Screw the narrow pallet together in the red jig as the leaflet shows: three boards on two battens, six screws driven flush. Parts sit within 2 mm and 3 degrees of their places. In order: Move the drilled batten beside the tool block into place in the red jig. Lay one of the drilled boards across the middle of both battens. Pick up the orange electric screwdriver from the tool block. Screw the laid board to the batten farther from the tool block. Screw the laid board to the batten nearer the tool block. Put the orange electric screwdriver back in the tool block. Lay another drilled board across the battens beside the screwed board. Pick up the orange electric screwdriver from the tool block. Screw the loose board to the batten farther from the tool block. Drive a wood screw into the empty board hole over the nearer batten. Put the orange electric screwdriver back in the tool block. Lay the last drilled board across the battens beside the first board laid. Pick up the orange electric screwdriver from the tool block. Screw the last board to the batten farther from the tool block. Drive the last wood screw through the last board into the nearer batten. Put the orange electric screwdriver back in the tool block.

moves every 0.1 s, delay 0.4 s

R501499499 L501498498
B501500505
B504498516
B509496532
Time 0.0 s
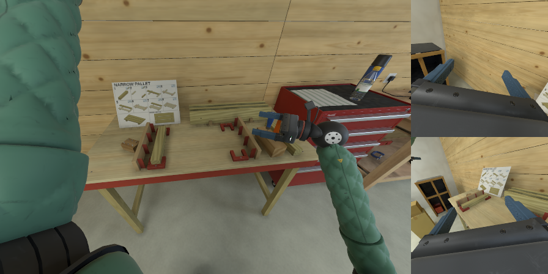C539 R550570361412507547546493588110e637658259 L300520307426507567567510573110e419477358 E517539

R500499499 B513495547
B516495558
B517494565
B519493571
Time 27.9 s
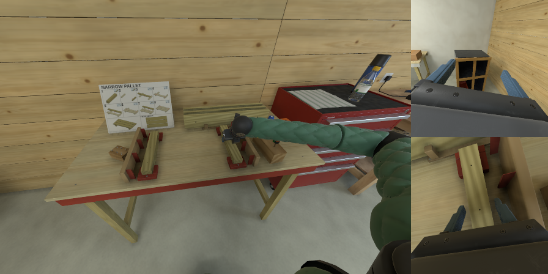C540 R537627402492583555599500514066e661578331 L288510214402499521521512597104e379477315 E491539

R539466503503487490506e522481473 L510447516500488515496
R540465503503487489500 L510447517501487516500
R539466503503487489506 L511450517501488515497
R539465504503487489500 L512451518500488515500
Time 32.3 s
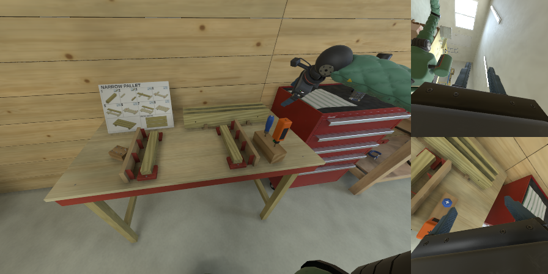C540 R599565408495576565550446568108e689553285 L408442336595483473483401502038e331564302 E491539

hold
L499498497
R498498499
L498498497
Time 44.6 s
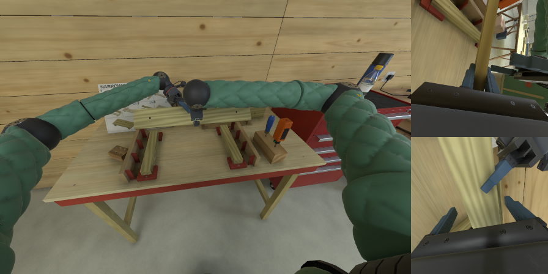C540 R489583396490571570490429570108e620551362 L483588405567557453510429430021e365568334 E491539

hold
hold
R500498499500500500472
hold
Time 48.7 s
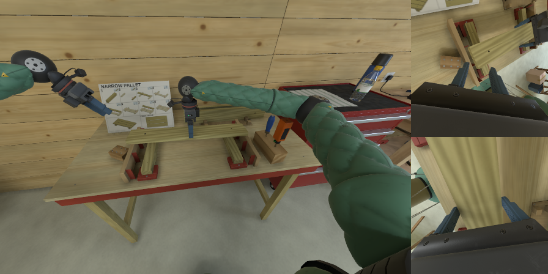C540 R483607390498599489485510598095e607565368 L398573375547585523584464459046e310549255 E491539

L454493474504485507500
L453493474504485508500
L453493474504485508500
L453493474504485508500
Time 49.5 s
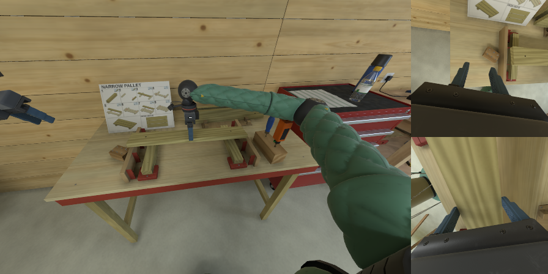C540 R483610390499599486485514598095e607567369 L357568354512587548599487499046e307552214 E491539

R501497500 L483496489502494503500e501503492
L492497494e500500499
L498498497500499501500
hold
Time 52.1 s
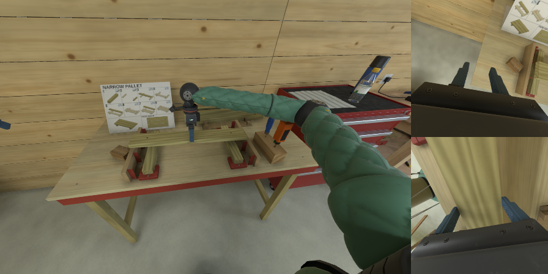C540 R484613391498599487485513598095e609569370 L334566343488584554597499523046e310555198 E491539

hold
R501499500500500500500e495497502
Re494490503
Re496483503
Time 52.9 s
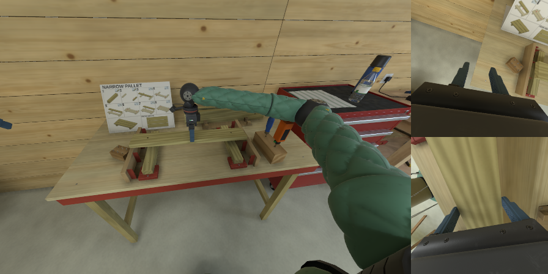C540 R484614391498599487485512598095e608567369 L334566343488584553597499523046e309555197 E491539

hold
R501497499
R501492498499500500500
R502489497498500500500
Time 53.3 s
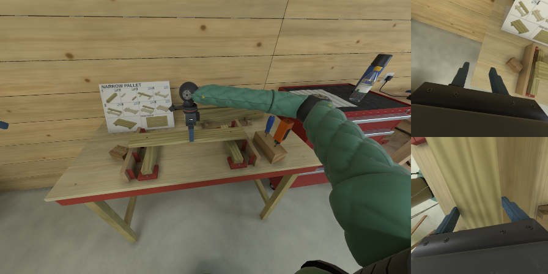C540 R484612390498599488485512598095e608563369 L334565342488584553597499523046e309555196 E491539

R502491498
hold
hold
hold
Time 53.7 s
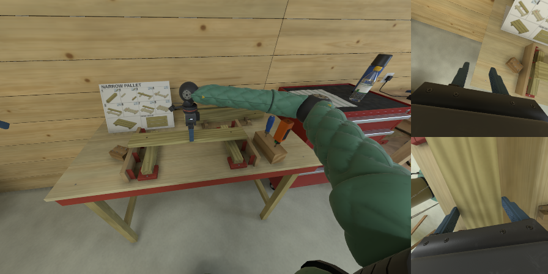C540 R484612390498599487485513598095e608563369 L334566342488584553597499523046e309555195 E491539

hold
R501498499
R500498499
hold
hold
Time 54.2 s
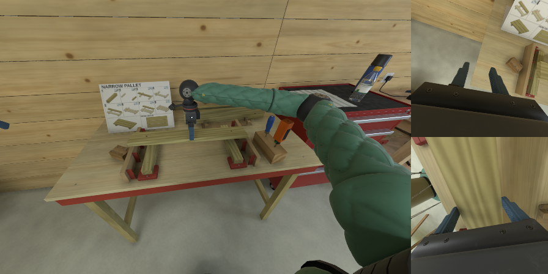C540 R484610390498599486485514598095e608563369 L334566342488584553597499523046e309555196 E491539

hold
R501502499
R500507499
R500510498
R500508499
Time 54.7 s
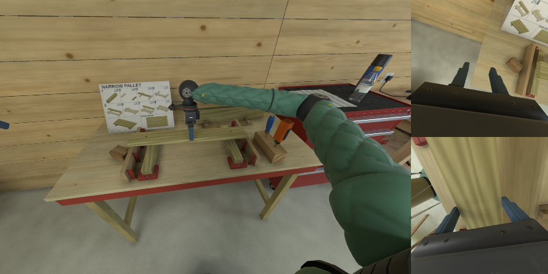C540 R484611390498599486485514598095e608563369 L334566342488584553597499523046e309555196 E491539

R502504500
R504499501
R505497502
R505498502500499500500
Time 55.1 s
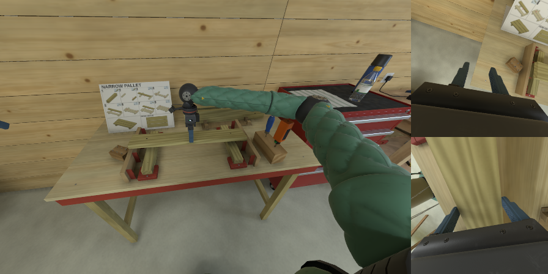C540 R483615390498599486485514598095e608565369 L334566342488584553597499523046e309555196 E491539

R503500501500499499500
R502502500501500498500
R502503499501499498500
R501502499500499498500
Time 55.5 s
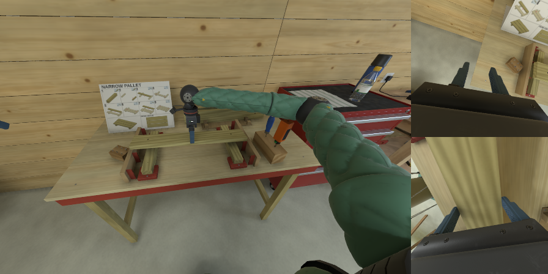C540 R484616391498599486485514598095e608566368 L334566342488584553597499523046e309555196 E491539

R500500501500500499500
R499498503501501500500
R500498502503501500500
R500499500505500501500
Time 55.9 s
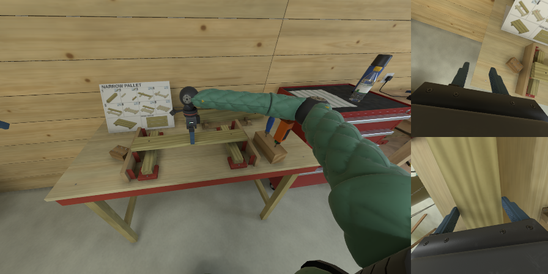C540 R485618391501599486485514598095e608566369 L334566342488584553597499523046e310555196 E491539

R500500500506500501500
R500500500506500501500
R500500500507500501500
R500500500507500501500
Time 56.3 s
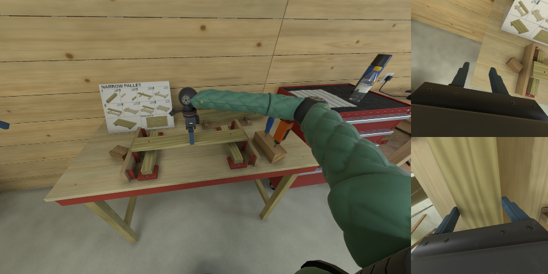C540 R484619392501599489486512598095e606566369 L334566342488584553597499523046e309555196 E491539

R500501499
R500502498
R500504498
R500504498
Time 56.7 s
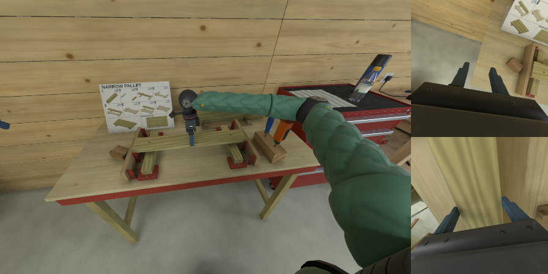C540 R484620392500600497486503599095e608566369 L334566342488584553597499523046e309555196 E491539

R500502498
hold
hold
hold
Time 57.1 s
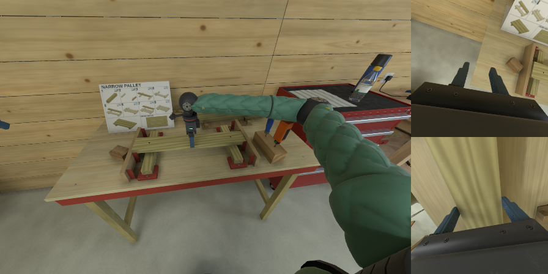C540 R484622391500600499486501599095e608566368 L334566342488584553597499523046e309555196 E491539

Re496494502
Re498484502
Re498478502
Re496474502 Le499497504
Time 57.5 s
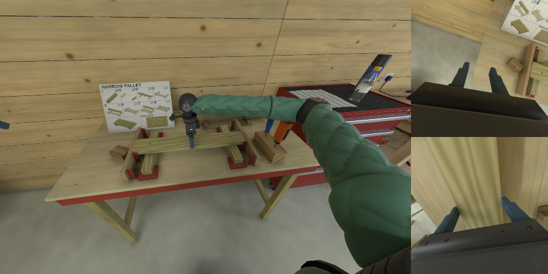C540 R484623391501600500486500599095e608567369 L334566342488584553597499523046e309555196 E491539

R500496498e495474502 Le499501505
Re494480502
hold
R500496499
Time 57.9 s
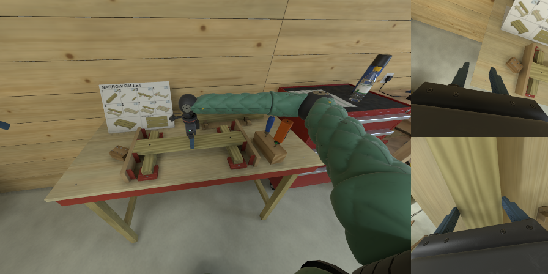C540 R484624391501600500486500599095e608561369 L334566342488584553597499523046e309555195 E491539

hold
hold
R500498499
R500499499500500501510
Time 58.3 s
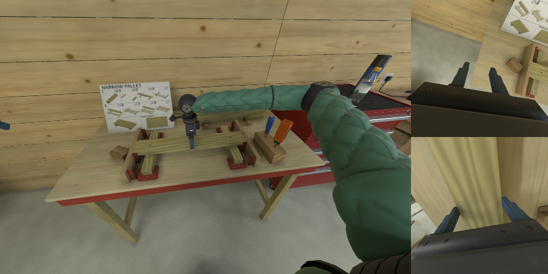C540 R484624391501600500486500599095e607552369 L334566342488584553597499523046e309555195 E491539

R500499499500500501509
hold
hold
hold
hold
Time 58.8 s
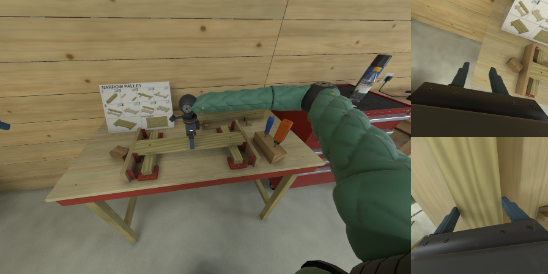C540 R484624391500600500486500599101e607552369 L334566342488584553597499523046e309555195 E491539

hold
hold
hold
hold
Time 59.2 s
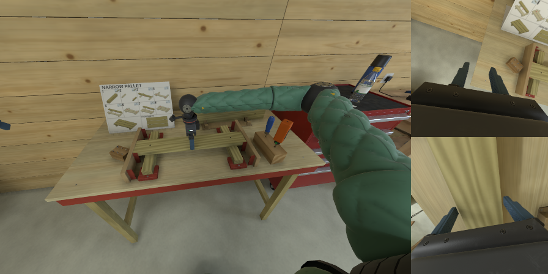C540 R484624391500600500486500599104e608553369 L334566342488584553597499523046e309555196 E491539

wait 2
R501499499
hold
R501499499
hold
R501499499
R502496499
R505478499500501500500
R510460498500502500497e506481497
R525460496500506500500e521480491
R541471495500510500500e534488485
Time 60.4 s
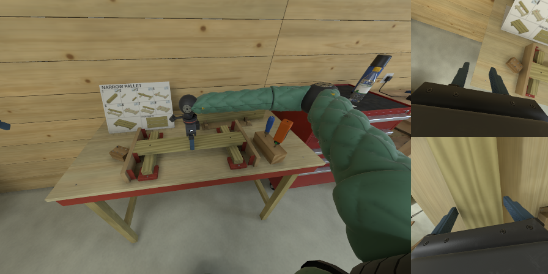C540 R484624391500600500486500599104e608553369 L334566342488584553597499523046e309555196 E491539

R550477495500512501496e542492480
R552481494500513500493
R554481494499513500500
R552481493499513500497
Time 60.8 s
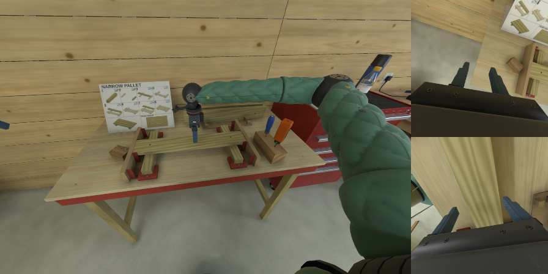C540 R491610390500600500492500600101e614545367 L334566342488584553597499523046e310555196 E491539

R553481493500513500500e540496472
R553480493500513499496e540494470
R553481494500513499500e538497469
R554481494499513500497e536498467
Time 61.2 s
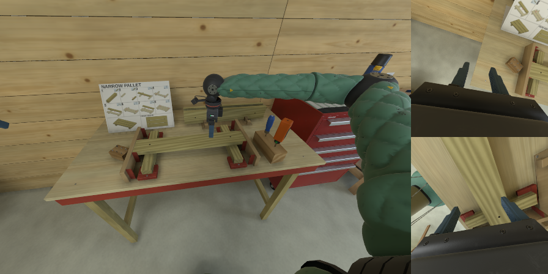C540 R513601388499600500511500599091e633542356 L334565342488584553597499523046e309555196 E491539

R553481494499513500500
R553481494500513500497
R552481494500513500500
R553481493500513499497
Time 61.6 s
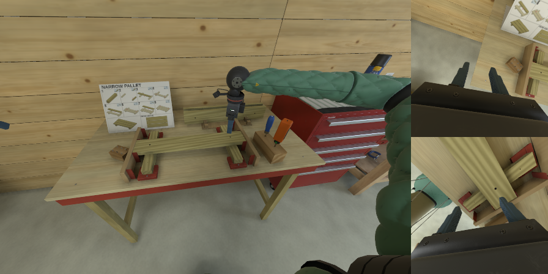C540 R535594385499600501530500595084e652540342 L333565342488584553597499523046e309555196 E491539

R553481493499513499500e528501463
R552481494499513500497e524500464
R550484495500512500500
R548488494500511500500
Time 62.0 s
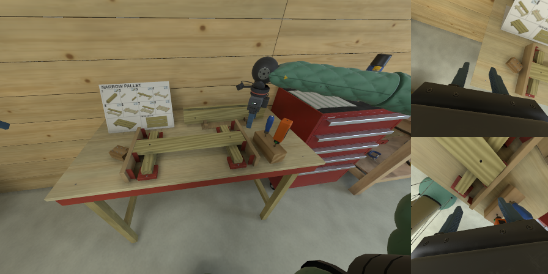C540 R557586383499600500548500588078e667541325 L333565343488584553597499523046e309555196 E491539

R540492495500510500500
R532494496500508499497
R521498497500505499500
R514500498500503500500
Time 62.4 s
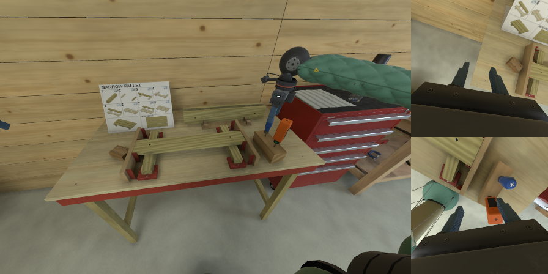C540 R578579381499600500563501577075e679542308 L333566343488584553597499523046e308555197 E491539

R507500499500502500500
hold
hold
hold
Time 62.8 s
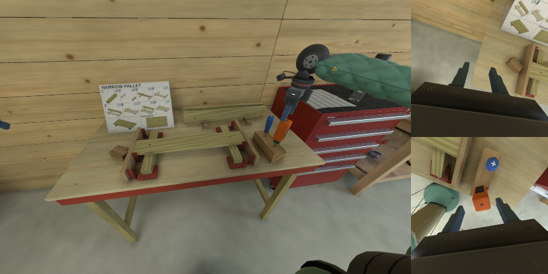C540 R590578379499600500571501570072e684545298 L333565343488584553597499523046e308555197 E491539

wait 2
R501512498500498499497
R501525497500496499492
R502533497
R501534498500499500493
R501533499e500505501
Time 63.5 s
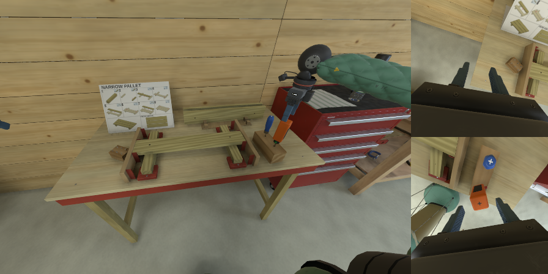C540 R591578379499600500572501569072e685545297 L333565343488584553597499523046e308555197 E491539

R500532499e499502502
R500523499
R501514499
R501505499
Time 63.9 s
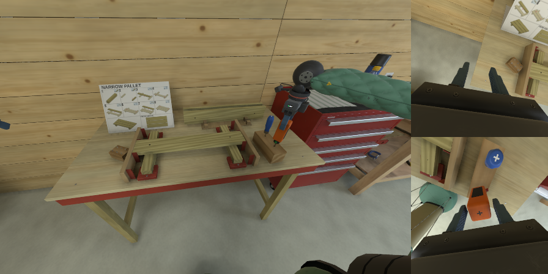C540 R591591379500600500569500572058e685549295 L333565343488584553597499523046e308555197 E491539

hold
hold
R501499499500500500460
R501499499500500500460
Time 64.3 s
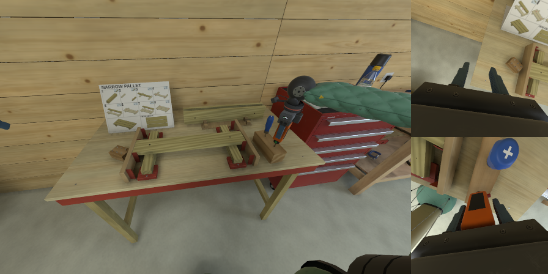C540 R591602379500600500569500572058e686550295 L333566343488584553597499523046e308555197 E491539

R500499499500500500460
R500499499500500500490
R501499499500500500490
R501499499500500501490
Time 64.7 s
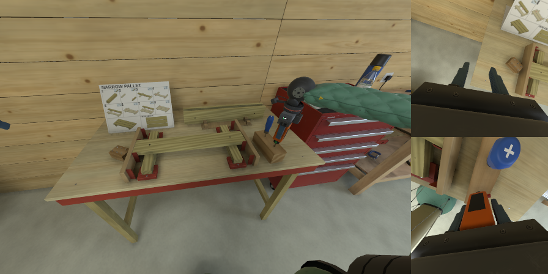C540 R592602379500600500569500572043e686550295 L333566343488584553597499523046e308555197 E491539

hold
hold
hold
hold
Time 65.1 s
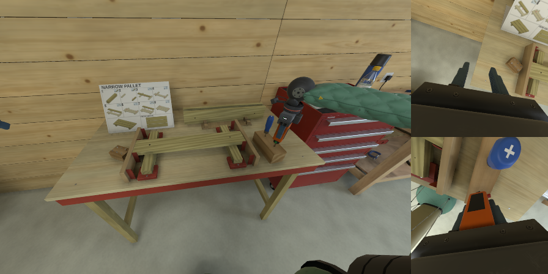C540 R592602379500600500569500572042e686550295 L333566343488584553597499523046e308555197 E491539

hold
hold
R500499499
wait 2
R500480499
R500461499
R499451500
R496455499
R481467499500502500500
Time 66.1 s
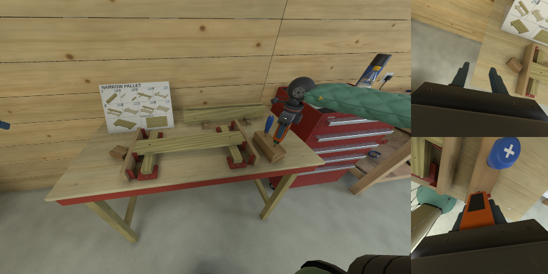C540 R591602379500600500569500572042e686550295 L333565343488584553597499523046e308555197 E491539

R464482498500503500500e484487531
R451492498500504500500e479486539
R447495497500505500500e475486542
R445497496500505500500e470486545
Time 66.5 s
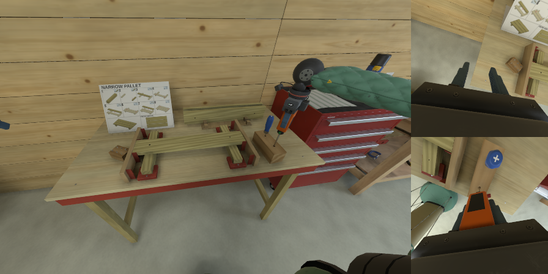C540 R591585379500600499569501572042e685547296 L333565343488584553597499523046e308555197 E491539

R446498496500504500500e469488544
R447498496500504500500e467488543
R446498496500505500500e463488544
R445498496500505500500e461488543
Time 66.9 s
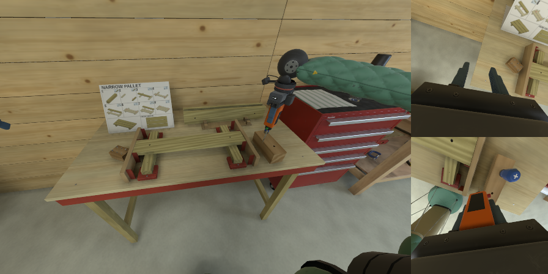C540 R572581378500600499574500568042e677542311 L333566343488584553597499523046e308555197 E491539

R446498497500504501500e458489541
R447498497500504501500e458490538
R447497496500505500500e454490538
R447497496500505500500e453491536
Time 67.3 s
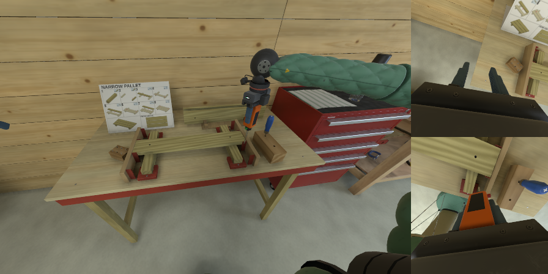C540 R548581377501600499578500562042e664536328 L333566343488584553597499523046e309555196 E491539

R447497497500504501500e450493534
R448498497500504501500e450493531
R447498497500504500500e449491529
R447498497500505500500e446493527
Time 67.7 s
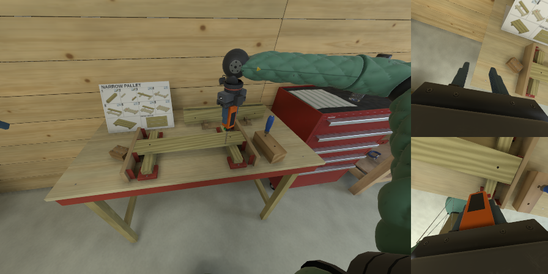C540 R525581376501600499582500557042e646530345 L333566342488584553597499523046e309555196 E491539

R447497496500505500500e445495525
R447497496500505501500e445496522
R447497497500504501500e444495519
R447498497500504500500
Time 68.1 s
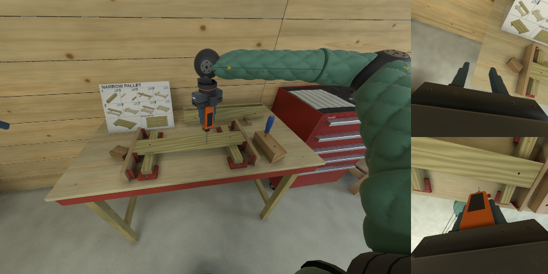C540 R501581375501600498586500551042e626526358 L333566342488584553597499523046e309555196 E491539

R447497497501505500500
R446497496501505501500
R446497496500504501500
R446497497500504500500
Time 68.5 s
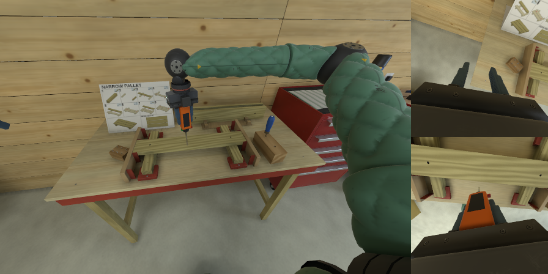C540 R478581374501600497589500545042e603523367 L334566342488584553597499523046e309555196 E491539

R447497497500505500500e441498504
R446497497500505501500
R447497497500504501500
R447497497500504500500
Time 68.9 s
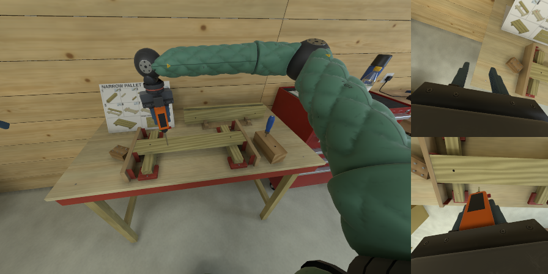C540 R454580373501600497592500539042e580522372 L334566342488584553597499523046e310555196 E491539

R447498497501505500500
R451500497501505501500
R454502497500504501500
R463503498500503501500
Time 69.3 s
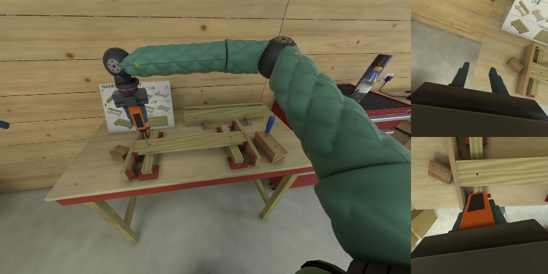C540 R431580372501600496594500533042e557521373 L334565342488584553597499523046e310555196 E491539

R470504499500503500500
R480503499
R489503499
R496501500
